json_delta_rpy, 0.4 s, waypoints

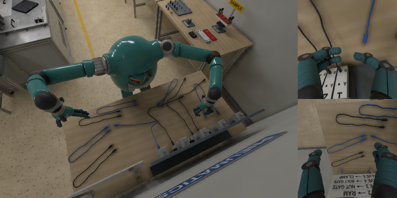R 315 -464 255, 0 0 -100, 0 100 0, 126, tips 0 -75 146, 12 74 147, -12 74 147. L 531 309 77, 14 -6 -99, 37 93 -1, 27, tips 0 23 130, 12 -21 130, -12 -21 130. Base. Camera 699 -194 974, -42 20 -88, 40 92 2

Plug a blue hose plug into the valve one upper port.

{"right": {"position": {"x": -0.1, "y": -0.4, "z": -0.1}}, "left": {"position": {"x": -0.1, "y": -0.2, "z": 0.1}, "thumb": {"thumb_x": 0.0, "thumb_y": 0.8, "thumb_z": -0.1}, "index": {"index_x": 0.0, "index_y": -0.4, "index_z": -0.2}, "middle": {"middle_x": 0.0, "middle_y": -0.1, "middle_z": -0.3}}, "base": {"forward": 13.2, "left": 46.5, "turn_left": 0.0}}
